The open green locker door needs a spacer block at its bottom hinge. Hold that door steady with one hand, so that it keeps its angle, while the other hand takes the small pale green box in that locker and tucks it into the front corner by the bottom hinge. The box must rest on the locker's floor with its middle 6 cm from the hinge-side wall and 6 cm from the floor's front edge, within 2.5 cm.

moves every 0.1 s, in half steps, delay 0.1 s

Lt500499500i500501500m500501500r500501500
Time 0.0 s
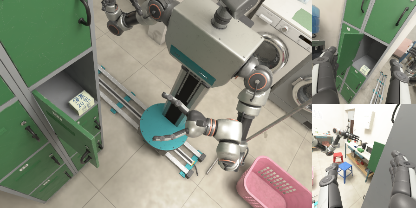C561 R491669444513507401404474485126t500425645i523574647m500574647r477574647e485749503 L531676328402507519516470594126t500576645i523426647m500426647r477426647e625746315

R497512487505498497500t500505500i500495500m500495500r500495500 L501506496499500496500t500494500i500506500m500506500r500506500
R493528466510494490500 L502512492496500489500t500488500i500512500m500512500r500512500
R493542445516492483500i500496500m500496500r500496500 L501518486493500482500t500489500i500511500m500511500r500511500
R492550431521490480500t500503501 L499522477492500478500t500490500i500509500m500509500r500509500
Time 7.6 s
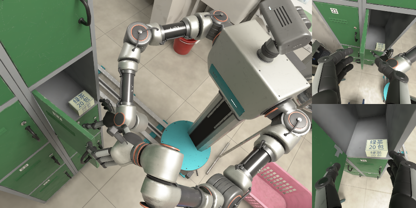C561 R469747358426557535551513585120t500430645i523568647m500568647r477568647e507678414 L485671304435564540555503583053t500536645i523465646m500465646r477465646e583691270

hold
R502502502500500500500
R502502500
R500504500t500498501i500502500m500502500r500502500 L498502500t500497500i500502500m500502500r500502500
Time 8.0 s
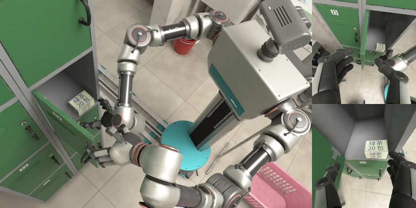C561 R467749360426556537552513584120t500430645i523568647m500568647r477568647e508680413 L485671304434564541555504583053t500536645i523465646m500465646r477465646e583691271

R500514508502502500500t500498501 L494508501t500495500i500505500m500505500r500505500e495504505
R498528518504504499500t500499500 L489514504e494510509
R490538529506506499500 L482522507t500495500i500505500m500505500r500505500e492510511
R480542537508508500500 L478526510t500495500i500505500m500505500r500505500e491510512
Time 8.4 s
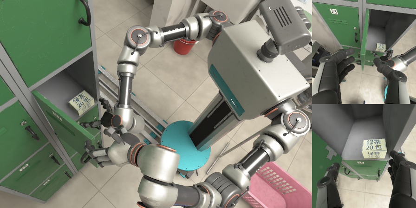C561 R467753362427555540554511584123t500429645i523570647m500570647r477570647e508682413 L483673305434564541555504583045t500532645i523469646m500469646r477469646e582692272

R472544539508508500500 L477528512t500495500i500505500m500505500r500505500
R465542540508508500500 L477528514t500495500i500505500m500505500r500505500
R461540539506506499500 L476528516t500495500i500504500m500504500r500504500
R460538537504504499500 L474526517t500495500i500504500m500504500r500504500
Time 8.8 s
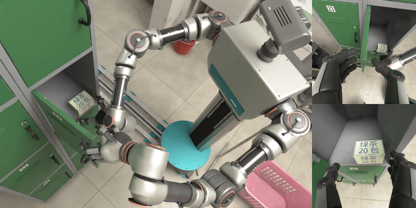C561 R460762371430553548559506581123t500429645i523570647m500570647r477570647e508688415 L478680307435564541555504583034t500527645i523475646m500475646r477475646e580695274

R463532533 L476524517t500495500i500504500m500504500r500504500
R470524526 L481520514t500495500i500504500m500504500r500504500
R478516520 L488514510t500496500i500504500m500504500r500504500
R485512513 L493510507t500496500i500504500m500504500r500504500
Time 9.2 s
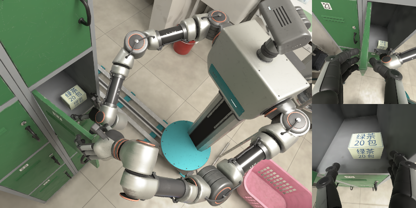C561 R453769378431552550560504580123t500429645i523570647m500570647r477570647e507693417 L473685311435564541555504583024t500522645i523480646m500480646r477480646e578696278

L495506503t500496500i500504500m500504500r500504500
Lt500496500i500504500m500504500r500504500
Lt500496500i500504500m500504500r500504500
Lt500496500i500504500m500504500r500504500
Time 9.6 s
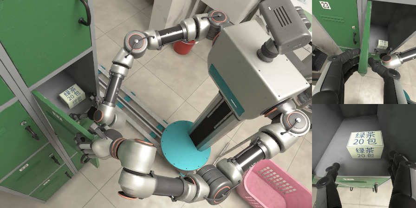C561 R451770379430552549560504580123t500429645i523570647m500570647r477570647e507694418 L472686311434564541555504583015t500517645i523484646m500484646r477484646e578696278

R498500502t500503500i500498500m500498500r500498500 Lt500501500i500505500m500505500r500504500
R490500508502502502500t500503501i500499500m500499500r500499500 Lt500498500i500501500m500501500r500501500
R480500518t500506502i500498501m500498501r500498501 Lt500494498i500502499m500501499r500502499
R468500526502504502500t500501500i500500499m500500499r500500499 Lt500489495i500503498m500502498r500503498
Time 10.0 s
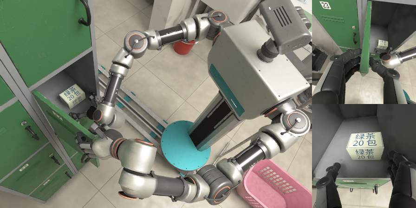C561 R450770380430551550561504579119t500431645i523568647m500568647r477568647e507694418 L472686311434564541555504583014t500518645i523486647m500486647r477486647e578696278

R461500531503506505500t500503501i500499500m500499500r500498500 Lt500488495i500504498m500504498r500504498
R465500530t500506502i500497501m500497501r500497501 Li500505498m500505498r500505498
R472498525t500498499i500501500m500501500r500501500
R478498518t500502500i500498500m500498500r500499500
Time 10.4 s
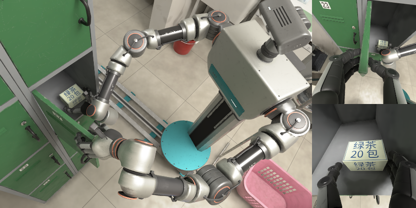C561 R442770387431549553563504578114t500435647i523567647m500567648r477566647e507694420 L472686311434564541555504583012t500515644i523486646m500486646r477486646e578697278

R485500511t500505501i500496501m500496501r500496501
R494500507t500498498i500500499m500500499r500500499
Rt500499500i500501500m500501500r500501500
Rt500503500i500499500m500499500r500499500
